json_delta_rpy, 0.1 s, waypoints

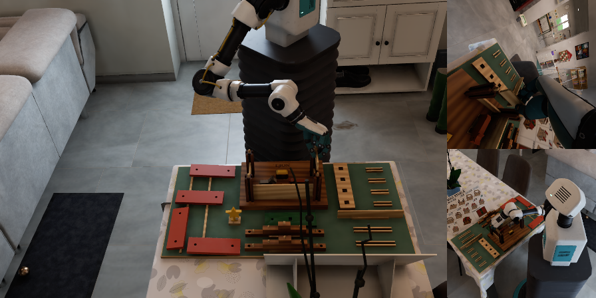R 395 -318 188, 33 -27 -90, 69 72 3, 1, tips 15 39 125, 23 56 125, 6 55 125, -10 43 56, -22 42 51. Base. Camera 1121 -1241 1254, -60 45 -66, 66 75 -9

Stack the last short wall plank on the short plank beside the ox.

{"arm": {"position": {"x": 0.0, "y": 0.0, "z": -10.0}, "rotation": {"roll": -0.2, "pitch": 0.1, "yaw": 0.2}, "grip": 0.00, "thumb": {"thumb_x": 0.2, "thumb_y": 12.1, "thumb_z": -4.0}, "index": {"index_x": -0.9, "index_y": -4.9, "index_z": -1.8}, "middle": {"middle_x": -0.6, "middle_y": -6.2, "middle_z": -3.0}, "ring": {"ring_x": -0.2, "ring_y": -0.1, "ring_z": -0.2}, "little": {"little_x": 1.1, "little_y": -1.8, "little_z": 1.5}}, "base": {"forward": 0.0, "left": -0.1, "turn_left": 0.0}}
